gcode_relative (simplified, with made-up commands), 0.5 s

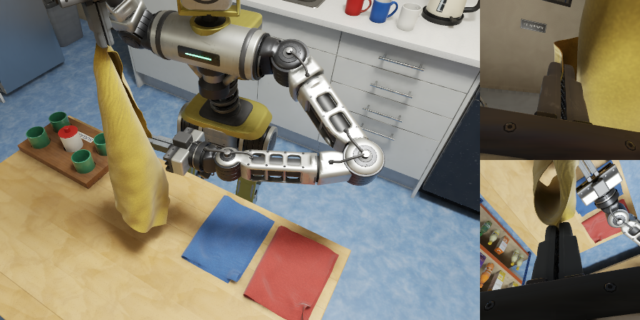R 388 -21 1377, 2 4 -100, -91 42 0, 2. L 322 -29 1078, 0 -100 -3, 100 0 0, 2. Base. Camera 832 422 1691, -64 -27 -72, -40 92 1

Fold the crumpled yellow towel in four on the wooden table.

T1 G91 G1 X0.0 Y0.0 Z0.0 A0.0 B0.0 C0.0 S0.0
T2 G91 G1 X0.0 Y0.0 Z0.0 A0.0 B0.0 C0.0 S0.0
